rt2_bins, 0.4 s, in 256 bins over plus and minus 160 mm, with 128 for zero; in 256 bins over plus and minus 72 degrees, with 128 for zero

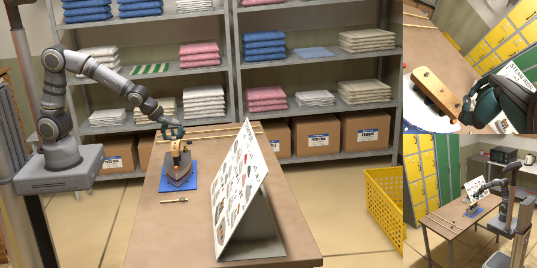R 507 -44 171, 0 0 -100, 100 -1 0, 9, tips 15 24 91, 15 53 91, 5 37 56. Base. Camera 641 -1437 728, -2 93 -36, 100 -1 -9

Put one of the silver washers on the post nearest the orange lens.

0 126 127 119 128 128 128 255 128 128 128 128 128 128 128 128 128 128 128 128
